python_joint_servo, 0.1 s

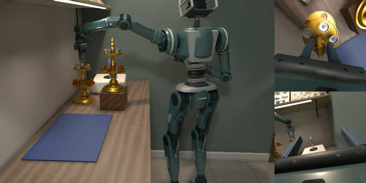R joints 2 23 -53 133 -14 -3 -149, 305 75 306, 46 80 38, 87 -50 1, 110. L joints -1 118 -52 48 -33 78 -138, 194 776 289, 0 -1 -100, -97 -25 0, 37. Torso joints 495. Base. Camera -1392 937 577, 90 -32 -31, -33 -94 0
right.servo_j([0.033, 0.409, -0.917, 2.328, -0.250, -0.049, -2.609])
right.gripper.move(0.110)
left.servo_j([-0.016, 2.064, -0.907, 0.841, -0.568, 1.366, -2.410])
left.gripper.move(0.037)
torso.move(0.495)
base.move(0.000, 0.000, 0.000)

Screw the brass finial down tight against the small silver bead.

right.servo_j([0.035, 0.409, -0.918, 2.329, -0.250, -0.051, -2.609])
left.servo_j([-0.083, 2.086, -0.940, 0.831, -0.466, 1.349, -1.989])
